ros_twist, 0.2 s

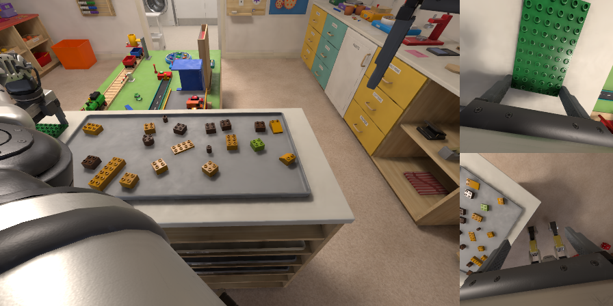R 403 8 317, 0 0 -100, 0 -100 0, 110. L 118 807 13, -7 9 -99, 79 61 0, 94. Base. Head 40 46. Camera 102 52 430, 53 45 -72, 64 -76 0

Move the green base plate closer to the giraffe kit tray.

right_twist: {linear: {x: 0.000, y: 0.000, z: 0.000}, angular: {x: 0.00, y: 0.00, z: 0.00}}
right_gripper: {position: 0.110}
left_twist: {linear: {x: -0.002, y: -0.043, z: 0.114}, angular: {x: 0.00, y: 0.00, z: 0.00}}
left_gripper: {position: 0.085}
cmd_vel: {linear: {x: 0.000, y: 0.000}, angular: {z: 0.00}}
head: {pan: 0.00, tilt: 0.00}
